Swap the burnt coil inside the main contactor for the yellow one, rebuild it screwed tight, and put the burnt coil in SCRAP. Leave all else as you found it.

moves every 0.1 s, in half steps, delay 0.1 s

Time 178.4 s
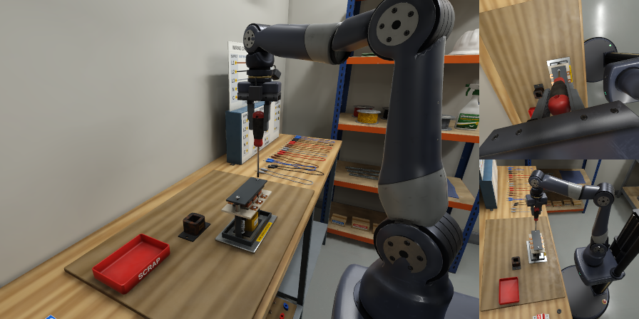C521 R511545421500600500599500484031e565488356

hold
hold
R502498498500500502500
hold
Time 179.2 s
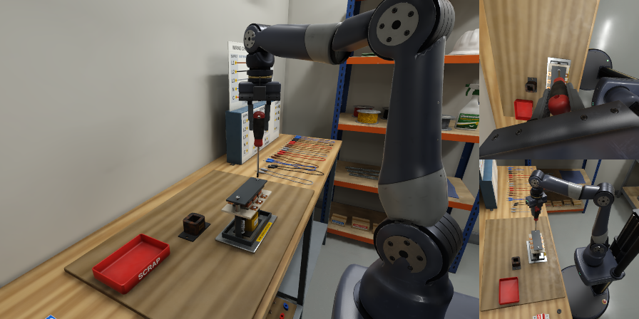C521 R511545421500600500600500494031e565488356

R500512500500548500500
R502506500500592500500
R502506500500612500500
R502506500500616500500
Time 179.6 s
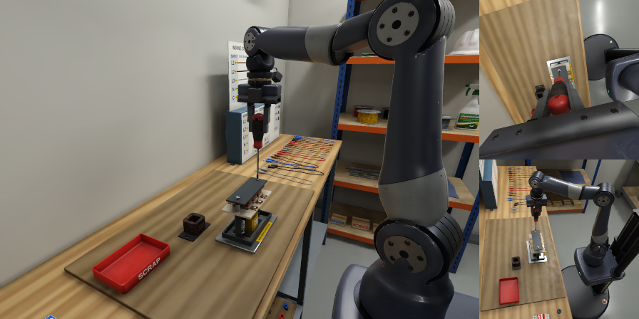C521 R511547421499600500581500442031e565488356

R502506500500618500500
R500506500500618500500
R500506500500618500500
R500506500500616500500
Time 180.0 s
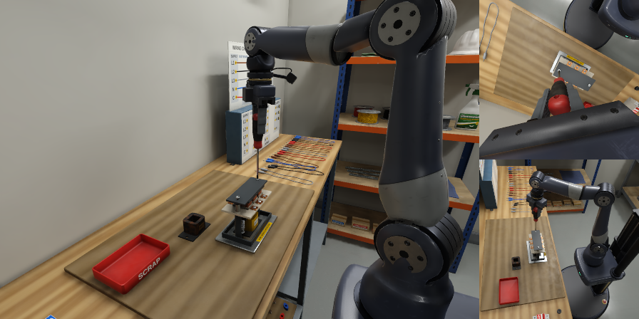C521 R511547421499600500506500400031e566488356

R502506500500614500500
R502506500500616500500
R500506500500618500500
R500506500498618500500
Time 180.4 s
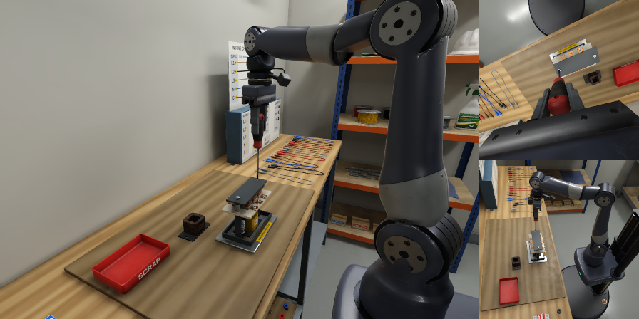C521 R511547421499600501436500423031e566487356

R500506500498616500500
R500506500500618500500
R500506500500616500500
R502506500500614500500
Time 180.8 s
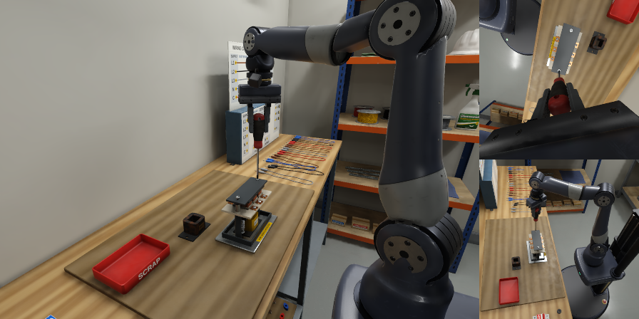C521 R511547421500600501400500500031e565488356

R502506500500616500500
R500506500500618500500
R500506500500616500500
R500506500500616500500
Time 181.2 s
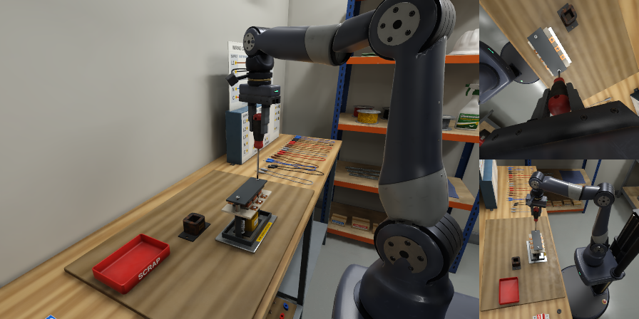C521 R511547421500600500444500583031e565488356

R502506500500616500500
R502504500500608500500
R502496500500568500500
R500488500500516500500
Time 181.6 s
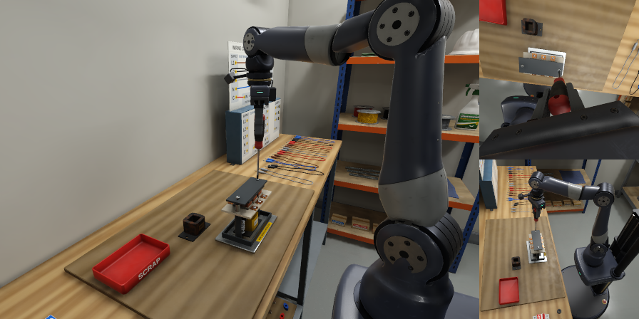C521 R511547421500600500512500599031e565488356

R500488500500456500500
R500494500500408500500
R502498500500390500500
R502498498500388500500
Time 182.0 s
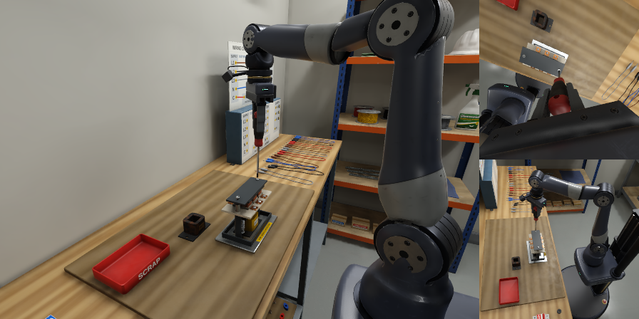C521 R511545421500600500458500591031e565488356

R502498498500386500500
R500498500500384500500
R500500500500386500500
R502500500500386500500
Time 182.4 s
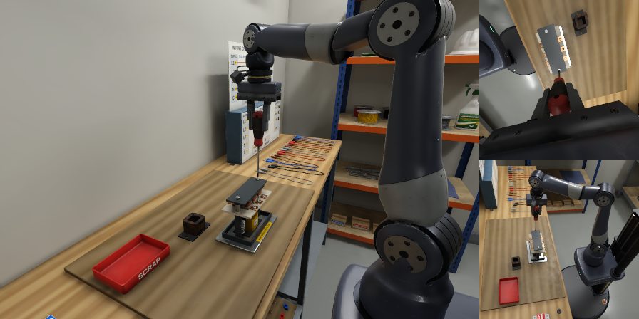C521 R511545421500600500407500537031e565488356

R502498498500386500500
R502498498500386500500
R500500500500384500500
R502500500500386500500
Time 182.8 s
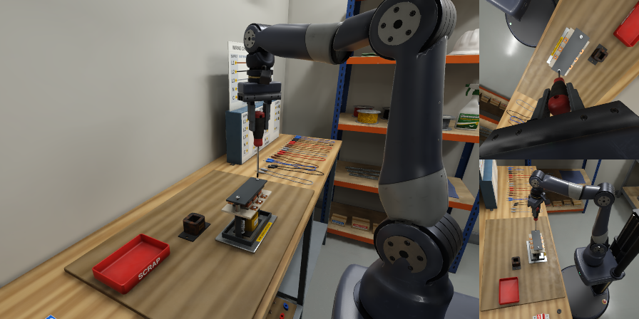C521 R511545421500600500412500453031e566488356

R502498500500384500500
R502498500500386500500
R500500500500386500500
R500500500502386500500
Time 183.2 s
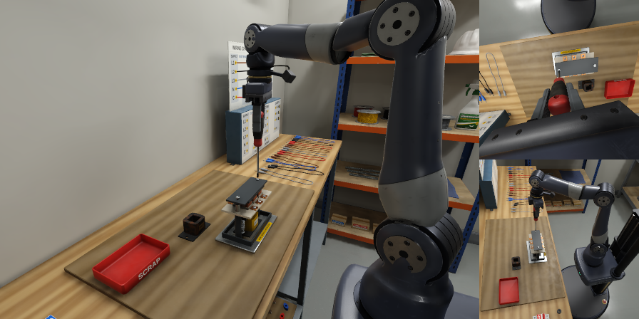C521 R511545421500600500480500402031e566488356

R502498500502386500500
R502498500500382500500
R502498500500384500500
R500500500500384500500
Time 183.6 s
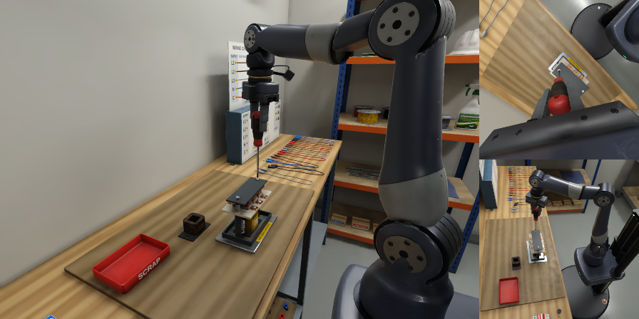C521 R511545421500600500562500422031e565488356

R500498500500386500500
R500498500500392500500
R502500498502434500500
R502500498
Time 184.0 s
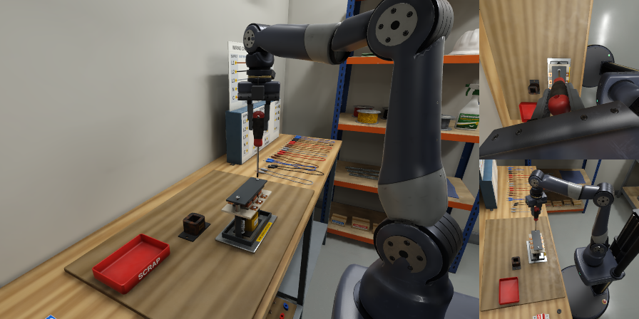C521 R511545421500600500600500493031e565488356

hold
R500498500500500500500
R500500500
R500508500
R502516500500508500500
